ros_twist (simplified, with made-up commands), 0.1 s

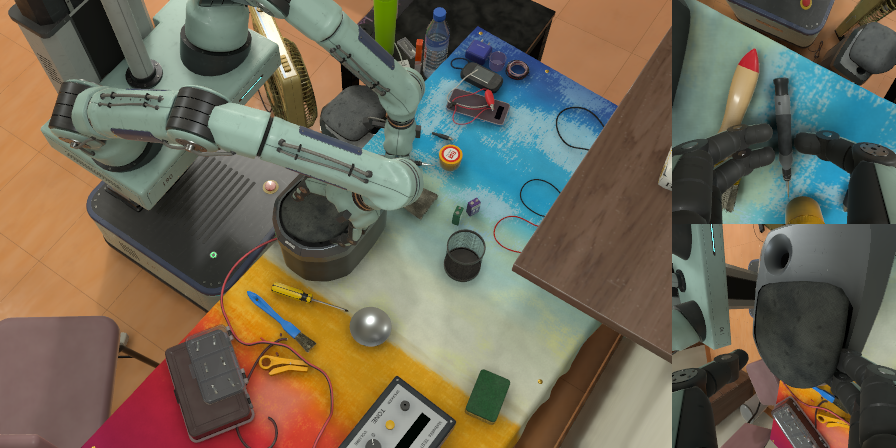R 573 -104 881, -56 -11 -82, 83 2 -56, 93, tips 0 -59 177, 15 58 178, -15 56 179. L 574 193 685, 0 0 -100, -42 91 0, 23, tips 0 23 159, 15 -22 160, -15 -22 160. Camera 1104 -688 2341, -30 35 -89, 82 58 -4

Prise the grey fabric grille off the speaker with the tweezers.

right_twist: {linear: {x: 0.000, y: 0.000, z: 0.000}, angular: {x: 0.00, y: 0.00, z: 0.00}}
right_gripper: {position: 0.094}
right_thumb: {thumb_x: 0.000, thumb_y: 0.000, thumb_z: 0.000}
right_index: {index_x: 0.000, index_y: 0.000, index_z: 0.000}
right_middle: {middle_x: 0.000, middle_y: 0.000, middle_z: 0.000}
left_twist: {linear: {x: 0.000, y: 0.000, z: 0.000}, angular: {x: 0.00, y: 0.00, z: 0.00}}
left_gripper: {position: 0.021}
left_thumb: {thumb_x: 0.000, thumb_y: -0.021, thumb_z: -0.002}
left_index: {index_x: 0.000, index_y: 0.030, index_z: -0.006}
left_middle: {middle_x: 0.000, middle_y: 0.023, middle_z: 0.002}
